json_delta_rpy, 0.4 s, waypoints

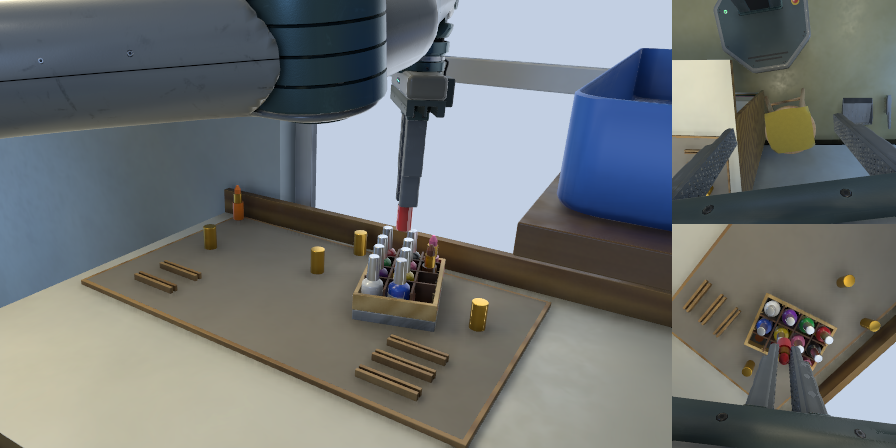R 613 -608 176, 0 1 -100, 90 43 0, 15. L 354 72 325, 0 0 -100, 0 100 0, 128. Base. Camera -109 -792 419, 87 34 -36, 38 -92 3

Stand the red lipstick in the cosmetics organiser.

{"right": {"position": {"x": 2.1, "y": -39.5, "z": -57.3}, "rotation": {"roll": -0.6, "pitch": 0.1, "yaw": -2.4}, "grip": 0.00}, "left": {"position": {"x": -0.1, "y": 0.0, "z": 0.0}}}
